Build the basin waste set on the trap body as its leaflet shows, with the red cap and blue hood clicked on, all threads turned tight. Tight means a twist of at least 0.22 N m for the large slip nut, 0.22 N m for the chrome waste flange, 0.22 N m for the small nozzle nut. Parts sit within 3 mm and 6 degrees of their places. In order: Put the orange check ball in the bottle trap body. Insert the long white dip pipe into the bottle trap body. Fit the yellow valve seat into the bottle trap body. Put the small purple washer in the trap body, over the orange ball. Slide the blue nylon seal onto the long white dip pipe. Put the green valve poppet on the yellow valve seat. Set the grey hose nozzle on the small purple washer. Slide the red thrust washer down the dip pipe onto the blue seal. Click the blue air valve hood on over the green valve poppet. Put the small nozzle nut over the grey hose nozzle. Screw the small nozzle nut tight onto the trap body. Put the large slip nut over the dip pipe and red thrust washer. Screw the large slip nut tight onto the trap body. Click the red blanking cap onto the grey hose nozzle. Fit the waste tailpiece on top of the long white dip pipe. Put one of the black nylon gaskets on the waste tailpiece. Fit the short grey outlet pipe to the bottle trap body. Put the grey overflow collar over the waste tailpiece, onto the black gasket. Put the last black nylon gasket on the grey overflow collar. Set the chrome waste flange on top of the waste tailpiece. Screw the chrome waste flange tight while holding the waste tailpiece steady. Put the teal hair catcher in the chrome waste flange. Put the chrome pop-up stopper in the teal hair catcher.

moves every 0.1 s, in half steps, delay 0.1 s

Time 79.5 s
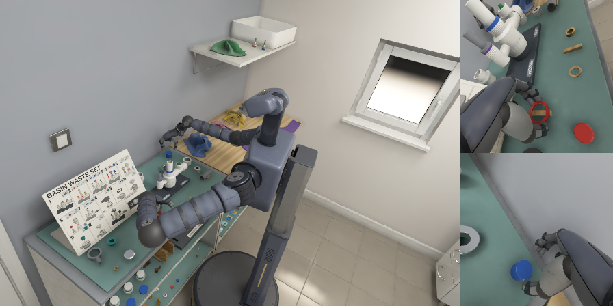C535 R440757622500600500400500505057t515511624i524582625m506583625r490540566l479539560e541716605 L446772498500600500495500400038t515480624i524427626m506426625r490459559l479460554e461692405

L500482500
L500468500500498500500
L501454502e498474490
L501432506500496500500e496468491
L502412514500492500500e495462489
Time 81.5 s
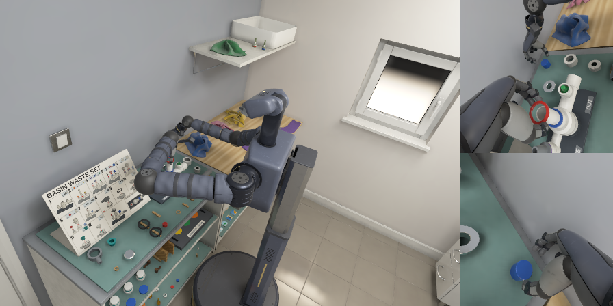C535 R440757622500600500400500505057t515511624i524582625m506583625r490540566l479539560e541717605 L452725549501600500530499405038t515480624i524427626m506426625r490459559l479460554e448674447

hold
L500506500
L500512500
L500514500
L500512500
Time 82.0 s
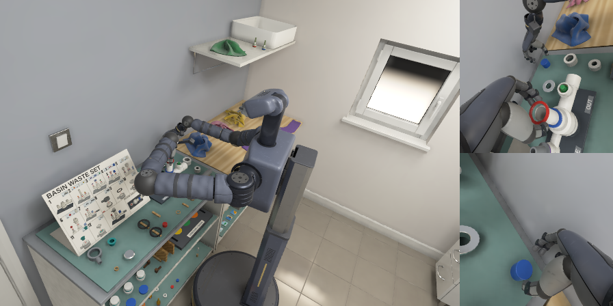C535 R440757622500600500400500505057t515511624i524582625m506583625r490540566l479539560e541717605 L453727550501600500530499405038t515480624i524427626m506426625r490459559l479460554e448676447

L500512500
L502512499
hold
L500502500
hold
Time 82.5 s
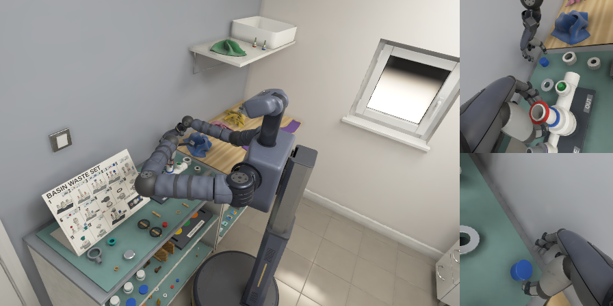C535 R440757622500600500400500505057t515511624i524582625m506583625r490540566l479539560e541717605 L453729550501600500530500405038t515480624i524427626m506426625r490459559l479460554e448677447

hold
R501522502 L500520500
R501542502t500501500i500499500m500499500 L500540500e503514501
R500548500 L499548498
R500540500 L500544500
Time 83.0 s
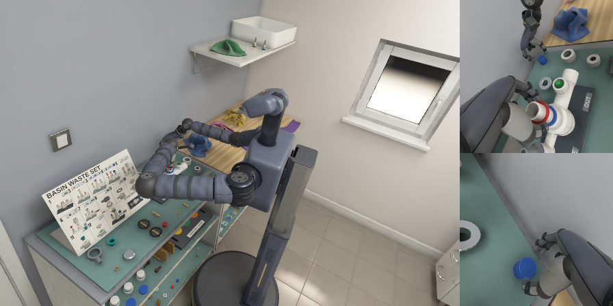C535 R440764623500600500400500505056t515511624i524582625m506582625r490540566l479539560e541717604 L452736550501600500530500405038t515480624i524427626m506426625r490459559l479460554e449680447

R502528499t500505500i499498500m500498500r500500499l500500499 L502532499
R500514500t500503500i500497500m500497500r500500501l500499500 L500516500t499495500i500502500m500503500
R500506500501498502500t500511500i500489500m500489500r500500501 Lt500498500i500501500m500501500
Rt500511500i500488500m500488500 L500502500500502500500t500501500i500499500m500499500
Rt500511500i500488500m500488500 L499500498500504500500t501502500i500498500m500498500
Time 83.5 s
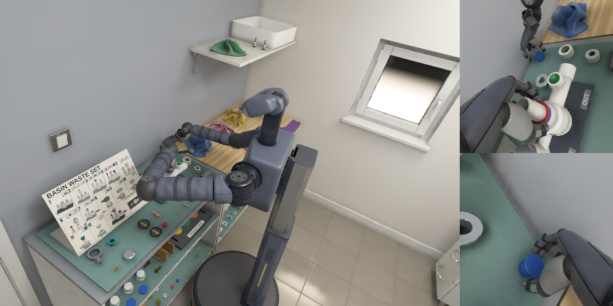C535 R440769622499600500400499504038t515520625i524573625m506573626r490540567l478539560e541719603 L453741550501600500529500404039t515481624i524427626m506426625r490459559l479460554e449682447

Rt500501499i500501499m500500499r500500499 L499496498t500503500i500496500m500496500
Rt501504498i499501499m500500498r500500497l501501498 L500478500t500504500i500495500m500496500
Rt501505498 L503456501t500505500i500494500m500496500r500500502l500500502
R502500499500502500500t500507499i500496500m500496499r500500497l501500497 L502436499m500497500r500500503l500500503
Ri500495500r500500497l500500497 L501424497r500500504l500500503
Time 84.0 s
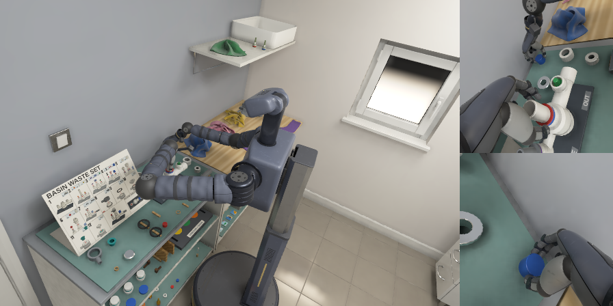C535 R440769622499600500400499505037t515521624i524573625m507573625r490540564l479539558e541719603 L453732550500600500528500404051t515486624i524420626m506420625r490459561l478460555e449678446

Rr500500497 L499430489e495456489
Rl500501498 L498442477t500495500i500504500m500504500r500501504l501501503
Rr500501498l500501498 L496466449t500494500i500505500m500505500
L496488423500500500500i500506500m500505500
L495514399500494500500i499502500m500501500
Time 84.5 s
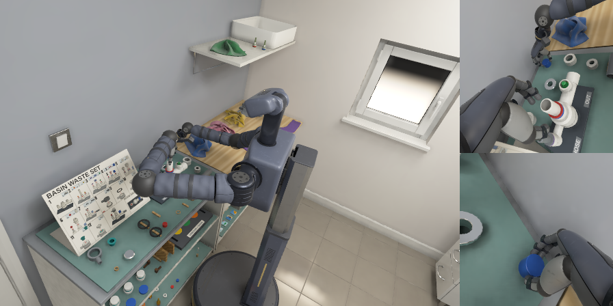C535 R441769623499600500400499505037t515520624i524572625m507572625r490541560l478540554e541719603 L452720539500600500528500404043t515482624i524424626m506424625r490460566l479461559e448671436

L499534386500488500500t500495499i499503499m500503499r500499498l500500498
L502550385500484500500t500499500m500501500r499500500l500500501e529520390
L506556387500480500500t500496500i500504500m500503500r500500498l500500499e537516393
L510564392499478498500t500501500i501500500m500500501r500500501l500500501
L511570394497476499500
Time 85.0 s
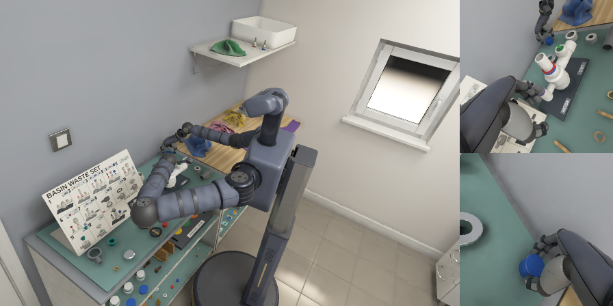C535 R441769622499600500400499505037t515520624i524572625m507572625r490541560l478540554e541719603 L453733508500600501544501410036t515478624i524428625m506427625r490460565l479461558e457677406

L513574399498478501500t500502500i500498500
L519578406500480500500
L519578421500482500500
L517572437498486501500
L512562464498492501500
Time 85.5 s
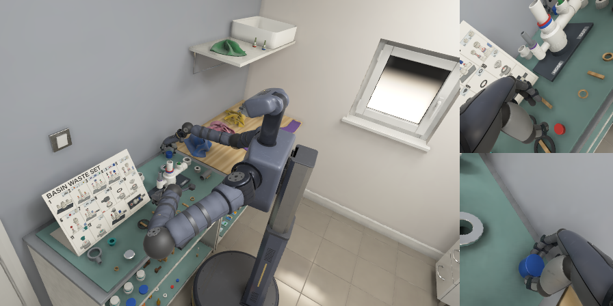C535 R441769622499600500400499505037t515520624i524572625m507572625r490541560l478540554e541719603 L458754485500600500559500419039t515480624i524426625m506426626r490460566l479461559e472683387

L506550484500496500500
L502530495
hold
hold
hold
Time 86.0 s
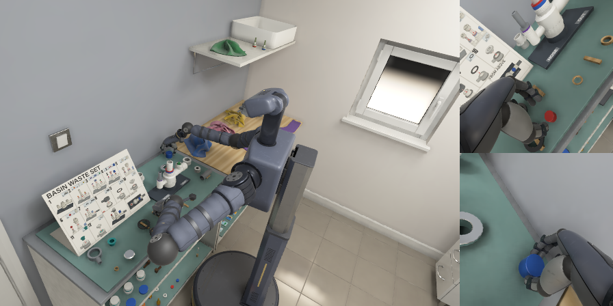C535 R441769622499600500400499505037t515520624i524572625m507572625r490541560l478540554e541719603 L459761483500600500561500420039t515480624i524426625m506426626r490460566l479461559e473686387

R500490500t502512498i499494499m499494499r500501499
R500478500t503520496i499491498m499491498
R500464500t503523494i499489497m499489497r500501498l500501498
R502454495
R509440481t501519496i499491498m500491498r500501498
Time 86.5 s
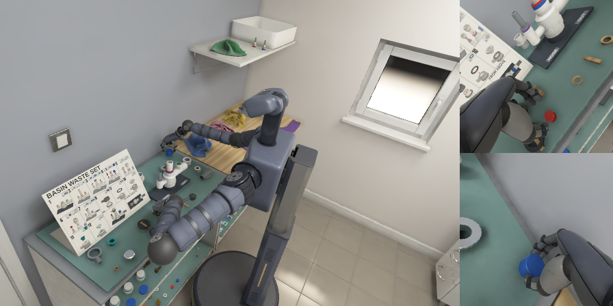C535 R441762622499600500400499505035t516522624i524571625m506571625r490542558l478541552e542718604 L459761483500600500560500420039t515480624i524426625m506426626r490460566l479461559e473686387

R516432464t501515497i499492498m500493498l500501499
R528428441t501516497m500492498r499501498
R537428422t501519496i499491498m500491497
R539434407t501521495i499490498m500490497
R540440400t501522495i498489498
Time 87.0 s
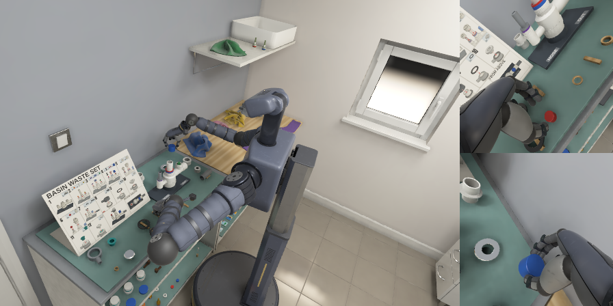C535 R449743605499600501400499505035t515521624i524571625m506571625r490543556l478542551e549718607 L459761483500600500560500420039t515480624i524426625m506426626r490460566l479461559e473686387

R540448394
R541454393m500489497
R538460395
R534468401
R527478415e479506488
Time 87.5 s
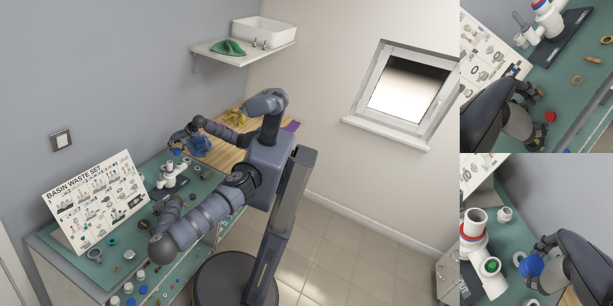C535 R459731577499600501400499505035t515521624i523571625m506571626r490543556l478542551e549721605 L459761483500600500560500420039t515480624i524426625m506426626r490460566l479461559e473686387

R520488434
R512504459
R507518477
R504514489
R501504497
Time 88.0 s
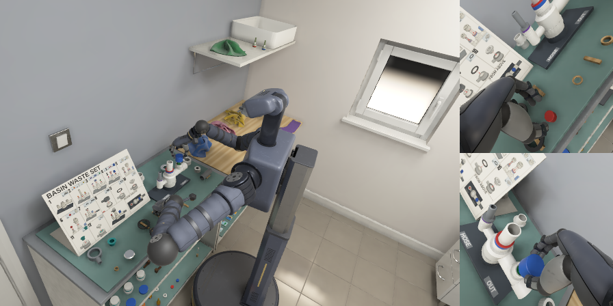C535 R463731566499600500400499505035t515521624i523571625m506571626r490543556l478542551e547723602 L459761483500600500560500420039t515480624i524426625m506426626r490460566l479461559e473686387

hold
hold
R498506501
R496514502
R496514500
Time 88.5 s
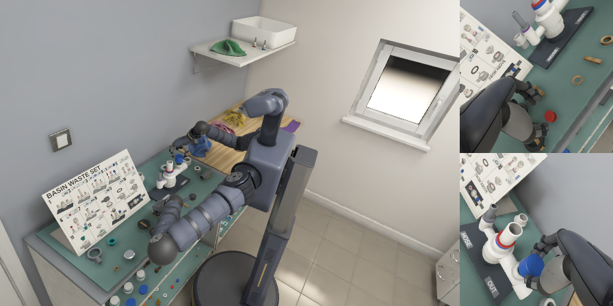C535 R462733567499600500400499505035t515521624i523571625m506571626r490543556l478542551e547723602 L459761483500600500560500420039t515480624i524426625m506426626r490460566l479461559e473686387

R497510499
R500512500
R503514501
hold
hold
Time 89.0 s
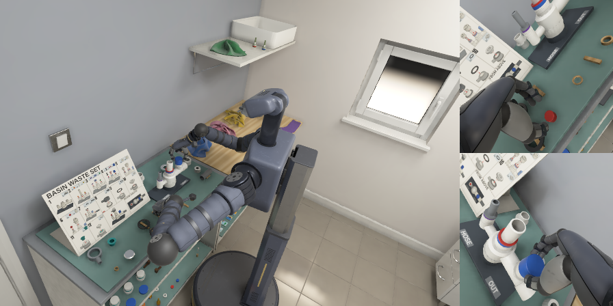C535 R462736567500600500400500505035t515521624i523571625m506571626r490543556l478542551e549724601 L459761483500600500560500420039t515480624i524426625m506426626r490460566l479461559e473686387

hold
R500512500t501527492i499487496m500487495
R500526500t501528491i499486496m500486495
R500524500t502529491
R500520500m499486495
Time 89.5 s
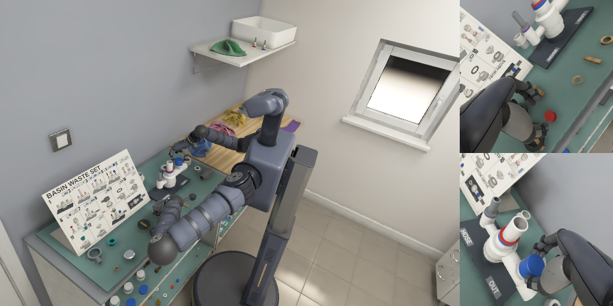C535 R462739566500600500400500505034t514521624i524570625m507571625r490543556l478542551e550725601 L459761483500600500560500420039t515480624i524426625m506426626r490460566l479461559e473686387

R498508501
hold
hold
R498502501
R498506501
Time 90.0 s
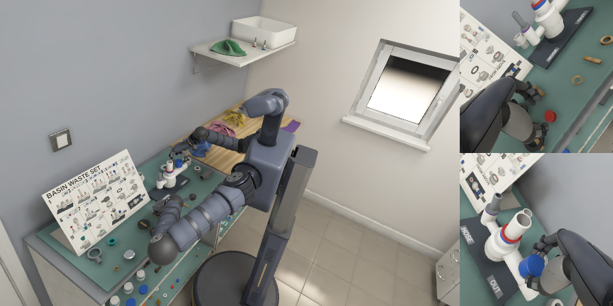C535 R462741566499600500400499505034t514521624i524570625m506571625r490543556l478542551e551726601 L459761483500600500560500420039t515480624i524426625m506426626r490460566l479461559e473686387

R498510501
R498514501
R498518501
R499520503t505529491i498488497
R499522503
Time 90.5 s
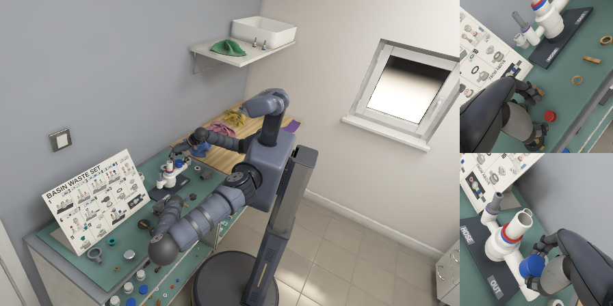C535 R462741566498600500400498505034t514520624i524569624m506570625r490543556l478542551e552726601 L459760483499600500560501420039t515480624i524426625m506426626r490460566l479461559e473686387

R499526503
R496502502499500498500
hold
hold
hold
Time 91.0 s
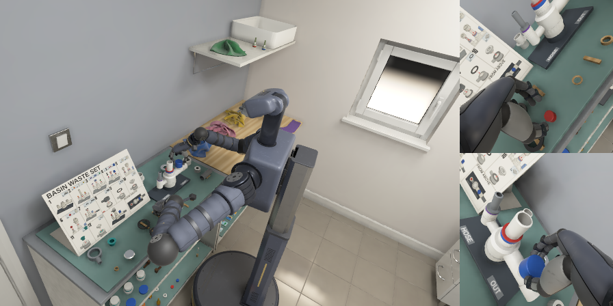C535 R462741566499600500400499504034t515520624i524568624m506569624r490543556l478542551e551726601 L459761483500600500560500420039t515480624i524426625m506426626r490460566l479461559e473686387

hold
Rt503531491
R499502503t501521496i499493499m500492498
R499502503501502497500t500505500i500498500m500498500
R498502501501504497500t500499500i500501500m500501500
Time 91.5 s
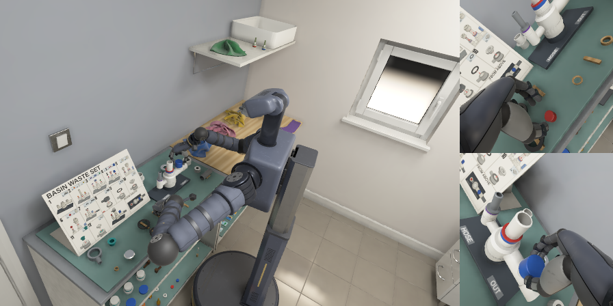C535 R462741566499600500400499505035t515519625i524569625m506570625r490543556l478542551e551726601 L459761483500600500560500420039t515480624i524426625m506426626r490460566l479461559e473686387

Rt500498500i500502500m500502500
R501504502499502498500t500498500i500504500m500504500
R503502501500504500500t500496499i500506500m500505500r500500501l500500501
R500494500t500495499i500507500m500507500r500498504l501498503
R499476498t501497499i500506500r500499503l501497504
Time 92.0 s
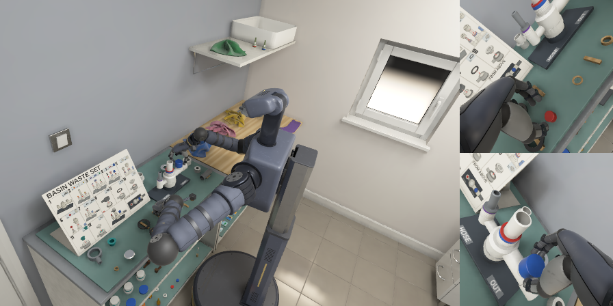C535 R462741567500600500400500508047t514514624i524575625m506576625r490542557l478542552e551726600 L459761483500600500560500420039t515480624i524426625m506426626r490460566l479461559e473686387

R503458501t501498500i500505500m500505500r500498506l500499504
R509452509r500500504l500500502
R519460522500498500500t500500501i500502501r500500504l500500502
R539474542499488498500r500500502
R558494559499476498500i500501500r500500502l501500502
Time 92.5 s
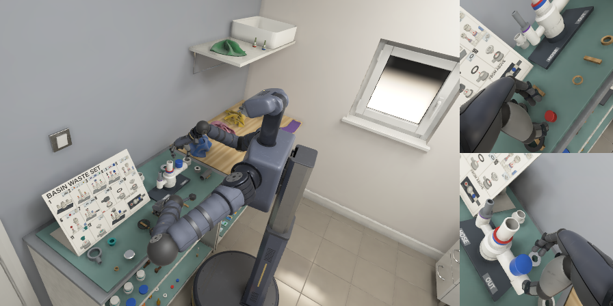C535 R466731571500600500400500504054t515512624i524581626m506581625r490541564l478540557e552722605 L458761483500600500560500420039t515480624i524426625m506426626r490460566l479461559e473686387

R568522572500464500500r500500502
R572546575498454501500l501500502
R569564570497450499500r500499501
R560576558499454498500
R543582542500464500500l500499501
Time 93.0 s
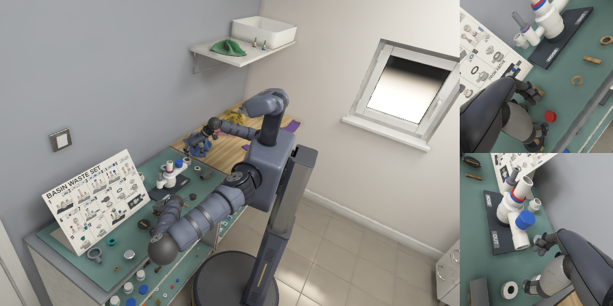C535 R483742589501600500405501468054t515512625i524581625m506581625r490540566l479540559e577714615 L459761483500600500560500420039t515480624i524426625m506426626r490460566l479461559e473686387

R529580529500476500500
R516568515500488500500
R507550506
R502526499
hold
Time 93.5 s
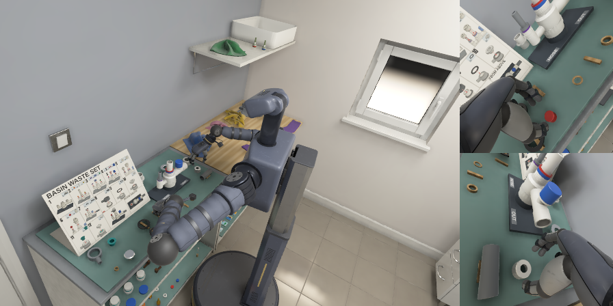C535 R489760594500600500411500454054t515512625i524581625m506581625r490540566l478539560e587714614 L459761483500600500560500420039t515480624i524426625m506426626r490460566l479461559e473686387

hold
hold
hold
R500520500
R500542500i500499500
